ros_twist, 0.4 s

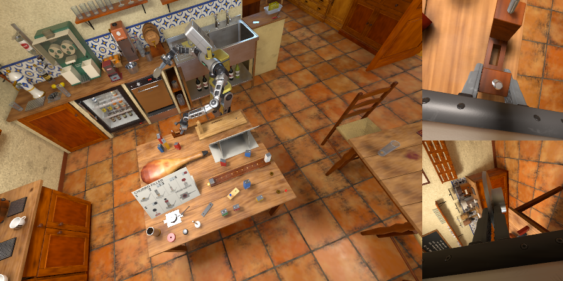R 475 -259 417, 88 0 -47, -47 0 -88, 7. L 617 275 48, 47 -13 -87, -26 -97 0, 34. Base. Camera 708 1407 1421, -17 -52 -83, -85 50 -14

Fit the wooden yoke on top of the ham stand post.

right_twist: {linear: {x: 0.000, y: 0.000, z: 0.000}, angular: {x: 0.00, y: 0.00, z: 0.00}}
right_gripper: {position: 0.000}
left_twist: {linear: {x: -0.001, y: 0.005, z: 0.086}, angular: {x: 0.02, y: 0.05, z: 0.04}}
left_gripper: {position: 0.000}
cmd_vel: {linear: {x: 0.000, y: 0.000}, angular: {z: 0.000}}
